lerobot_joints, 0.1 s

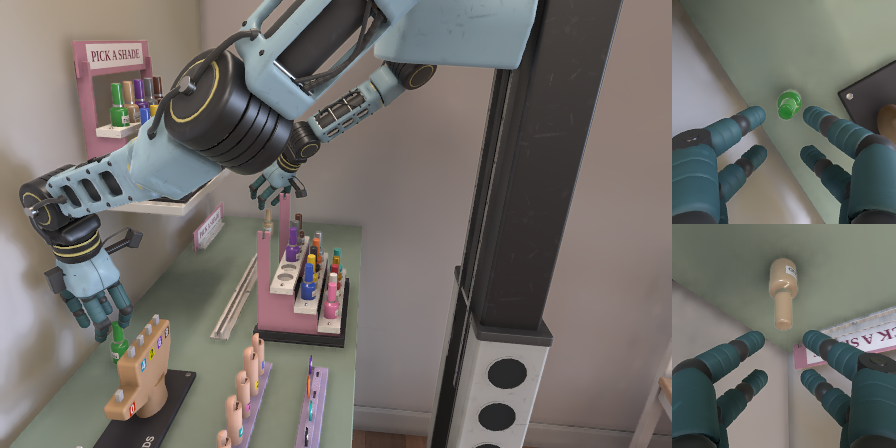R joints -19 52 -20 90 2 -39 -12, 387 -475 99, 49 -32 -81, 54 84 0, 29, tips 18 -23 131, 19 23 131, -19 22 131, -19 -22 131. L joints 38 8 -50 41 48 -64 -12, 509 105 86, -1 -20 -98, -85 52 -10, 28, tips 19 22 131, 19 -22 131, -19 -22 131, -19 22 131. Torso joints 933. Base. Camera 127 686 511, 5 -93 -37, -100 -8 6
{"right_j1.pos": -18.9, "right_j2.pos": 51.9, "right_j3.pos": -19.8, "right_j4.pos": 90.1, "right_j5.pos": 1.7, "right_j6.pos": -38.8, "right_j7.pos": -11.8, "right_grip.pos": 26, "right_thumb_x.pos": 18.4, "right_thumb_y.pos": -22.6, "right_thumb_z.pos": 130.8, "right_index_x.pos": 18.6, "right_index_y.pos": 22.5, "right_index_z.pos": 131.1, "right_middle_x.pos": -18.6, "right_middle_y.pos": 22.1, "right_middle_z.pos": 130.7, "right_ring_x.pos": -18.6, "right_ring_y.pos": -22.1, "right_ring_z.pos": 130.6, "left_j1.pos": 38.3, "left_j2.pos": 8.0, "left_j3.pos": -49.7, "left_j4.pos": 41.4, "left_j5.pos": 47.9, "left_j6.pos": -63.8, "left_j7.pos": -12.1, "left_grip.pos": 25, "left_thumb_x.pos": 19.1, "left_thumb_y.pos": 22.3, "left_thumb_z.pos": 130.9, "left_index_x.pos": 18.6, "left_index_y.pos": -22.2, "left_index_z.pos": 131.3, "left_middle_x.pos": -18.6, "left_middle_y.pos": -22.4, "left_middle_z.pos": 130.9, "left_ring_x.pos": -18.6, "left_ring_y.pos": 22.2, "left_ring_z.pos": 131.0, "t1.pos": 932.5, "forward.pos": 0.0, "left.pos": 0.0, "turn_left.pos": 0.0}

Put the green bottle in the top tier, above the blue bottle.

{"right_j1.pos": -18.9, "right_j2.pos": 51.9, "right_j3.pos": -19.9, "right_j4.pos": 90.0, "right_j5.pos": 1.8, "right_j6.pos": -38.7, "right_j7.pos": -11.9, "right_grip.pos": 26, "right_thumb_x.pos": 18.4, "right_thumb_y.pos": -22.6, "right_thumb_z.pos": 130.8, "right_index_x.pos": 18.6, "right_index_y.pos": 22.6, "right_index_z.pos": 131.0, "right_middle_x.pos": -18.6, "right_middle_y.pos": 22.4, "right_middle_z.pos": 130.6, "right_ring_x.pos": -18.6, "right_ring_y.pos": -22.4, "right_ring_z.pos": 130.5, "left_j1.pos": 40.0, "left_j2.pos": 4.3, "left_j3.pos": -49.2, "left_j4.pos": 32.2, "left_j5.pos": 48.7, "left_j6.pos": -59.9, "left_j7.pos": -16.2, "left_grip.pos": 10, "left_thumb_x.pos": 19.1, "left_thumb_y.pos": 17.3, "left_thumb_z.pos": 129.9, "left_index_x.pos": 18.6, "left_index_y.pos": -12.2, "left_index_z.pos": 129.3, "left_middle_x.pos": -18.6, "left_middle_y.pos": -13.4, "left_middle_z.pos": 128.9, "left_ring_x.pos": -18.6, "left_ring_y.pos": 13.2, "left_ring_z.pos": 129.0, "t1.pos": 932.5, "forward.pos": -0.1, "left.pos": -0.1, "turn_left.pos": 0.0}
